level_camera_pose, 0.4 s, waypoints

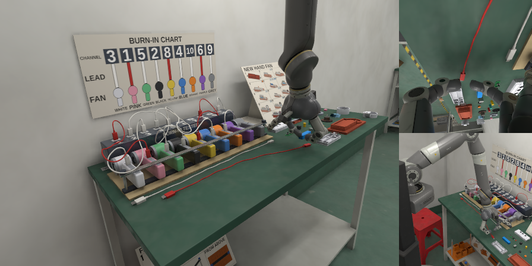R 341 303 753, 24 93 27, -51 -11 85, 16, tips 0 -21 158, 30 124 157, 0 19 160, -30 124 157. Base. Camera 341, -2 33 94, 100 7 0
R585576438524593527449489585016t500500500i500500500m500500500r500500500 B500500500

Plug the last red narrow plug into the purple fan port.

R585585438525593526453488587016r500499501
